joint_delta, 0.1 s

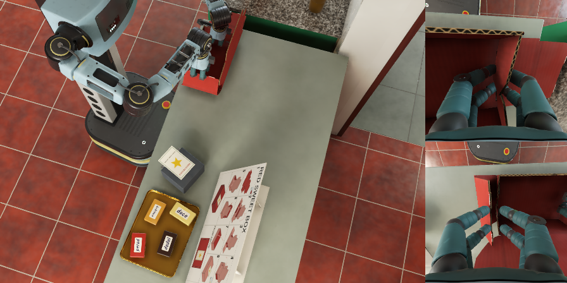R joints 77 8 -92 91 77 -85 -15, 402 56 121, 0 1 -100, -14 99 1, 15, tips 19 -18 130, 19 13 129, -19 15 129, -19 -17 129. L joints 22 51 -47 111 47 -100 -36, 366 277 18, -12 18 -98, -15 97 20, 0, tips 18 7 131, 19 -6 129, -19 -3 129, -19 9 131. Torso joints 758. Base. Camera 834 -701 1685, -16 31 -94, 89 45 0

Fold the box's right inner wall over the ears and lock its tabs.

R477645556608529566448501t500499500i500503501m500502501r500500501 L500498499494503500498500t500477487i501534473m501530478r501467477 B500500500
